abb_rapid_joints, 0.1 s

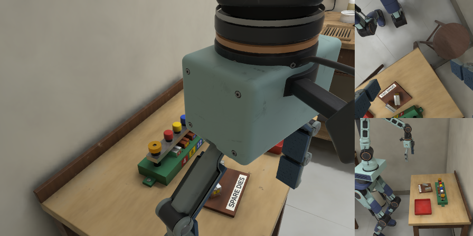R joints -26 6 6 121 -1 53 33, 344 197 218, 0 0 -100, 0 100 0, 138. Torso joints 353. Base. Camera 237 346 465, 67 -48 -56, -62 -78 -7
MoveAbsJ [-26.0,6.2,6.3,121.2,-0.9,52.6,32.8], vmax, fine, tool0;
g_MoveTo 138.0;
Set_torso [352.8];
Set_base [0.0,0.0,0.0];

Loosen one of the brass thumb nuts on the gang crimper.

MoveAbsJ [-26.0,6.1,6.3,121.3,-0.9,52.6,32.9], vmax, fine, tool0;
Set_base [28.7,-2.7,0.0];
